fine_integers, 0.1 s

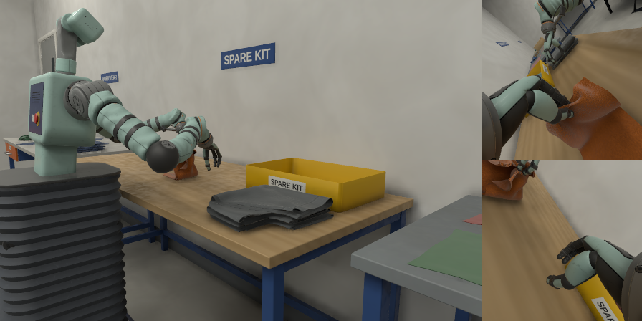R 490 -244 107, 13 5 -99, 92 37 14, 37, tips 13 14 104, 17 64 105, 3 64 105. L 543 27 126, 0 -16 -99, 0 99 -16, 4, tips 13 -25 105, 18 -41 105, 2 -42 107. Base. Camera -288 -1369 349, 63 76 -16, 77 -63 0
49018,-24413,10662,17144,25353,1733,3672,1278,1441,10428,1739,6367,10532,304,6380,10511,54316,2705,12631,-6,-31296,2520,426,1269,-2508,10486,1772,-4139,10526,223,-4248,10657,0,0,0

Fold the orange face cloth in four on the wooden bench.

49024,-24417,10657,17148,25354,1739,3709,1280,1452,10429,1735,6361,10534,322,6446,10501,54303,3246,12774,-4,-31280,2729,0,1676,-6192,8694,1482,-1824,9186,506,-2796,9775,0,13,2
